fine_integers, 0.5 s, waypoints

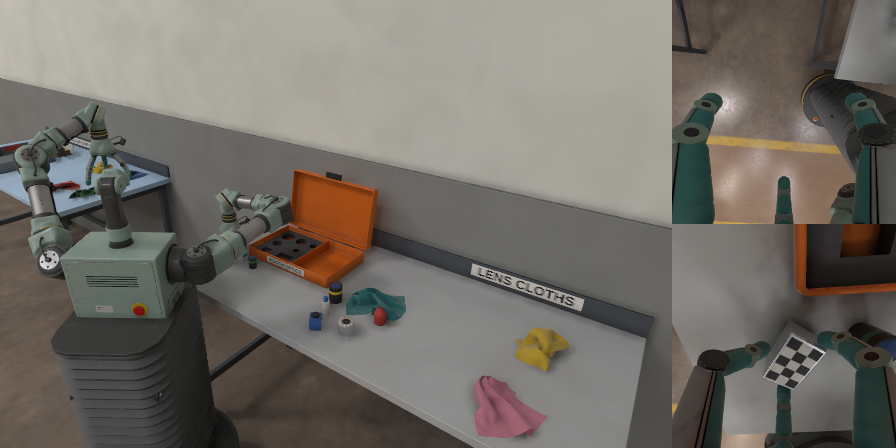R 497 -200 41, -1 0 -100, -94 -35 1, 66, tips 0 -27 146, 44 25 147, -40 23 147. L 493 252 375, 0 0 -100, 0 -100 0, 142, tips 0 82 147, 71 -41 147, -71 -41 147. Base. Camera -1145 -650 966, 90 1 -43, 1 -100 1
49743,-19966,4114,25810,-17839,-67,6621,0,-2683,14641,4358,2519,14677,-4012,2280,14677,49310,25178,37515,31412,6,-29,14210,0,8201,14657,7109,-4105,14653,-7109,-4105,14653,0,0,0

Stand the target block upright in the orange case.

49724,-19958,4116,25809,-17840,-68,5953,0,-1763,14646,4367,2553,14678,-3990,2298,14638,49307,25170,37519,31413,7,-32,14210,0,8201,14656,7109,-4106,14653,-7109,-4105,14653,0,-27,6
